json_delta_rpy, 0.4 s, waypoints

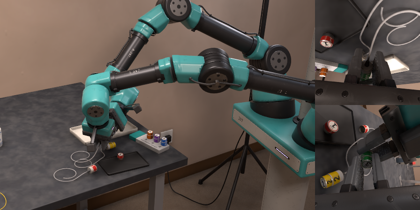R 763 -52 71, 61 69 -39, 48 7 88, 18. L 789 -18 57, -18 -32 -93, 77 -63 6, 21. Camera 1223 1405 875, -37 -83 -41, -92 38 5

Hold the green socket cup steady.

{"right": {"position": {"x": -3.0, "y": -5.3, "z": 2.3}, "grip": 0.00}, "left": {"position": {"x": -2.2, "y": -3.8, "z": 1.5}, "rotation": {"roll": -0.4, "pitch": 0.2, "yaw": -0.1}, "grip": 0.00}}
